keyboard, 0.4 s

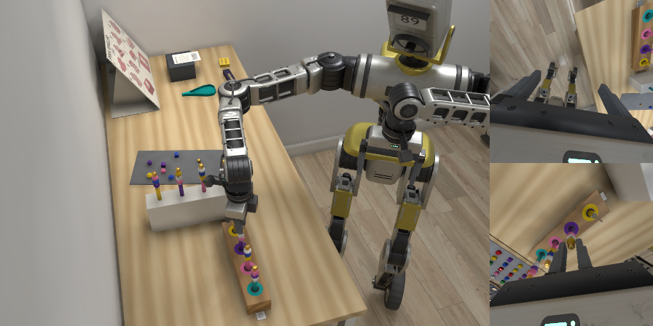R -31 958 762, 0 100 0, 22 0 98, 19. L 317 773 764, 0 100 0, -96 0 28, 110. Base. Camera 1113, -1 69 72, 100 2 0

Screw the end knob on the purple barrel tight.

R> q48
